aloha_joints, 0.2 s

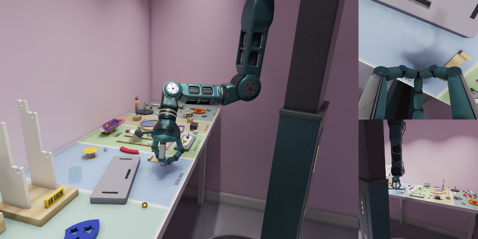R joints -44 -5 98 38 -79 108, 245 252 36, 0 0 -100, 40 -92 0, 7, tips 0 -12 136, 10 6 136, -10 6 136. Torso joints 797. Base. Camera -215 845 428, 54 -79 -30, -82 -58 3
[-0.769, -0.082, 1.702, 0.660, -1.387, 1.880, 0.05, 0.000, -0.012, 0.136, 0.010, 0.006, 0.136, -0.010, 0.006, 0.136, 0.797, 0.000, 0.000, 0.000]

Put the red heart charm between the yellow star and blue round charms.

[-0.769, -0.081, 1.703, 0.660, -1.388, 1.882, 0.00, 0.000, -0.008, 0.133, 0.005, 0.003, 0.132, -0.004, 0.003, 0.132, 0.797, 0.000, 0.000, 0.000]
